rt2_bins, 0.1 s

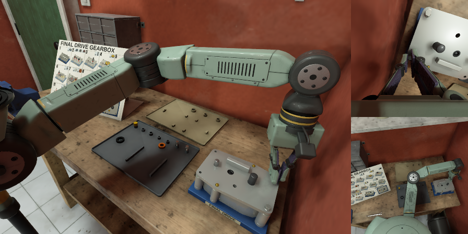R 775 -234 95, 3 -9 -100, -73 67 -8, 6. Base. Camera 410 -372 432, 40 74 -54, 89 -46 4

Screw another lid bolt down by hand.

0 128 128 128 130 124 85 255 128 128 128
